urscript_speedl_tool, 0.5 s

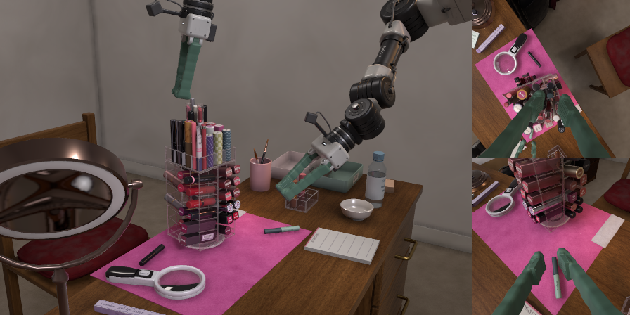R 121 470 1120, -73 65 -19, -25 0 97, 20. L -115 232 1099, -20 98 -8, -28 3 96, 22. Camera 580, 0 33 94, 100 -1 0

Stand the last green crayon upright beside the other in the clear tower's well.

speedl(in_tool([-0.107, -0.001, 0.076, 0.00, -0.28, 0.01]), a=5) # right
rq_move(202) # right
speedl(in_tool([0.000, 0.000, 0.000, 0.00, 0.00, 0.00]), a=5) # left
rq_move(211) # left
